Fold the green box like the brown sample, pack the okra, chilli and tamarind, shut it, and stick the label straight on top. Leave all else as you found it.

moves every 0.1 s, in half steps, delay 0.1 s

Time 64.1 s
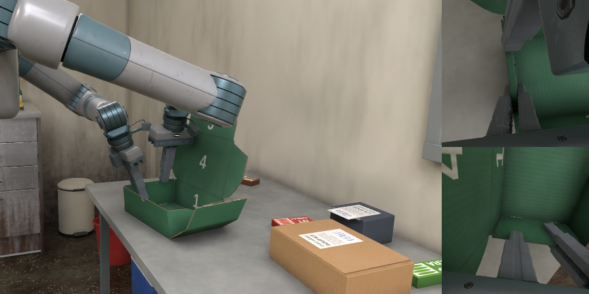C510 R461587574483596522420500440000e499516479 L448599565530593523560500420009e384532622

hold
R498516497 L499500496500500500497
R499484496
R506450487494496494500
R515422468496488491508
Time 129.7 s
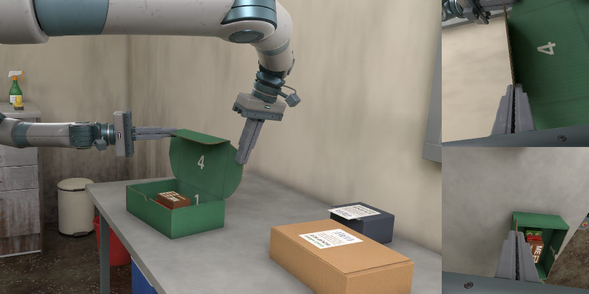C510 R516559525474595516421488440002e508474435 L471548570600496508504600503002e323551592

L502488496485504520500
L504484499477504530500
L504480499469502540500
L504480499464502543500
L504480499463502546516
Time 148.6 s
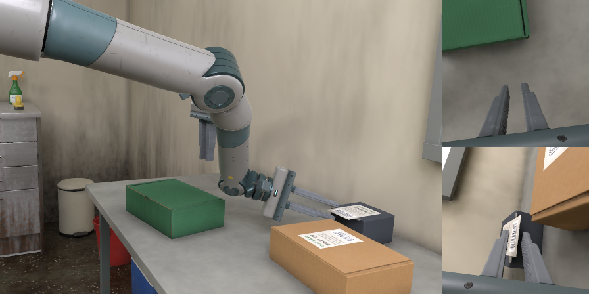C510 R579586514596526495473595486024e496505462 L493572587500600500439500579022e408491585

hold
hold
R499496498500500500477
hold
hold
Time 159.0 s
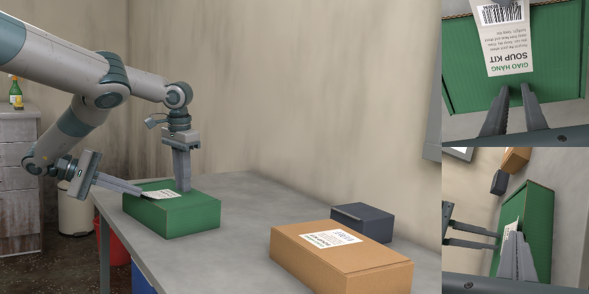C510 R451585530594531510471593478000e438510481 L478587551508599506439500579022e390499555

R509548503
R516548509 L501502497
R517540511 L495504496
L487506492
L478504486
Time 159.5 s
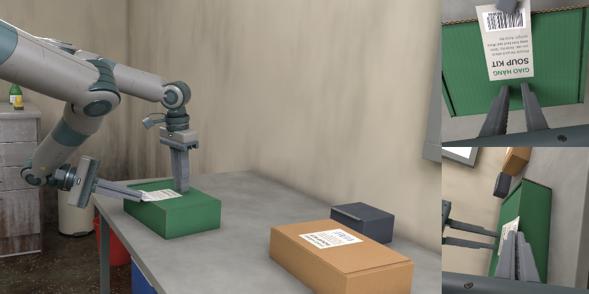C510 R452587531596526509476595481003e434514482 L476587549509599507439500579022e390500556

L470502477
L461504471e478490532
L457506468
L458506470
L460506469
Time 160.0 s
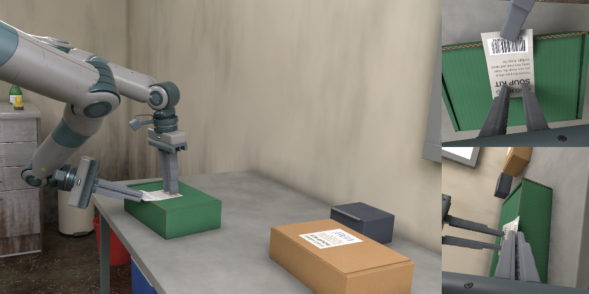C510 R452587531596525509477595481003e434514482 L468587543509599507439500579022e385498563

L464506471
L468506473
L477506484
hold
hold
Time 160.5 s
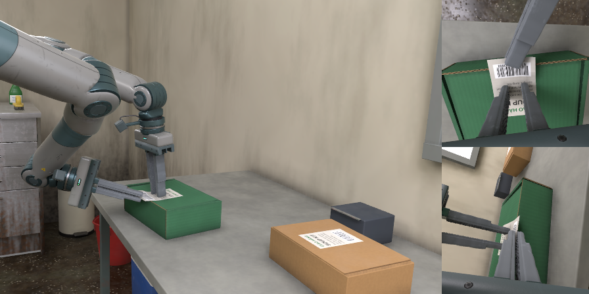C510 R452587531596525509477595481003e434514482 L462587538509599507439500579022e381498566

hold
L503504501
R508536502
R504524499 L503504501
R501508497 L504500502
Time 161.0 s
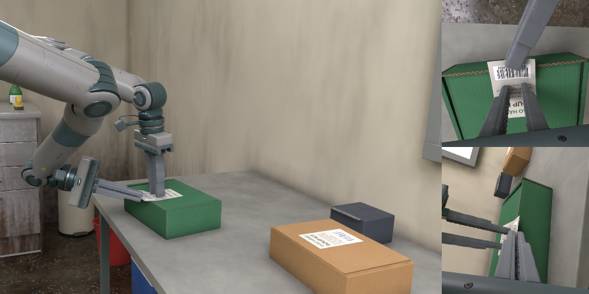C510 R452587531596526509476595481003e435514482 L462587538509599507439500579021e381498566

R499492498 L503480508
R499480498 L504458521
R499478498 L506452552500502500500
L505466583500504500500
L506484606500506500500
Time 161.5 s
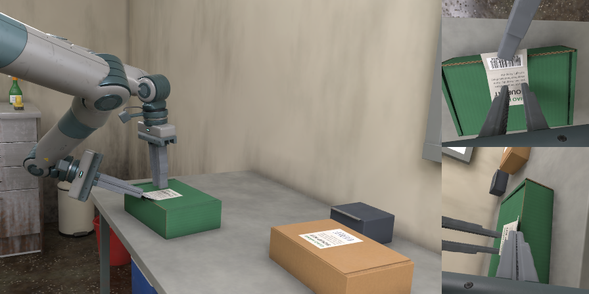C510 R452584531594532509470593478000e438509481 L463581547508599506440500580022e379494569

L507498608500506500500e486500512
L506516585
L505530554502502499500
L503534522
R501496497 L500524507
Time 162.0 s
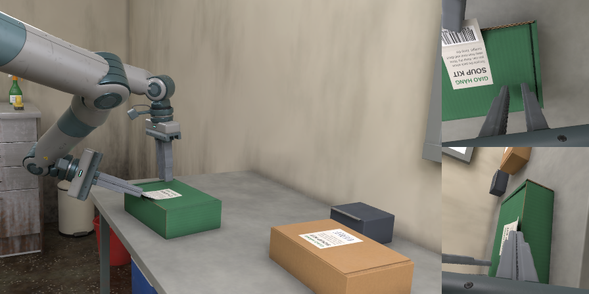C510 R452584531594532509470593477000e438509481 L464585564508600506442500582022e377496571

R504488499 L499512498
R507478503
R513470506
R516464509
R519456511
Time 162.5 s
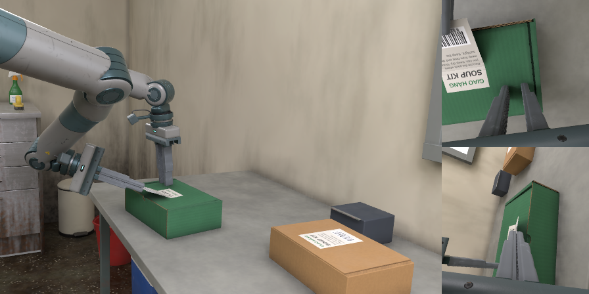C510 R454579532594532509470593477000e440505481 L464587564508599506442500582022e377498571

R523450513
R524448515
R526448517
R528450517
R528454517
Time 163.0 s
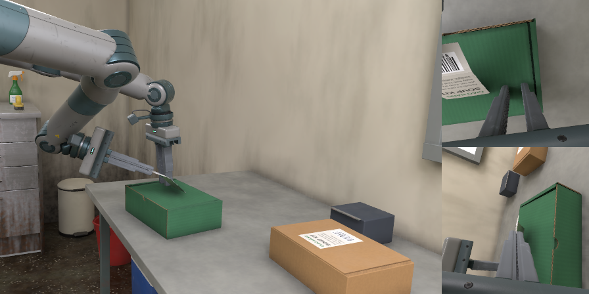C510 R460568536594532509470593477000e443495481 L464587564508599506442500582022e377498571

R527464515500504500500
R522476514500508500500
R513486508
R505492504502504499500
hold
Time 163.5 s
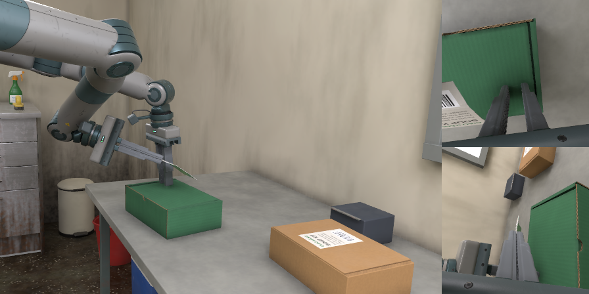C510 R464563540594532505469593478000e443492481 L464587565508599506442500582022e377498571

hold
hold
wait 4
R503510501500496500500
R505522504500492500500
R505530504
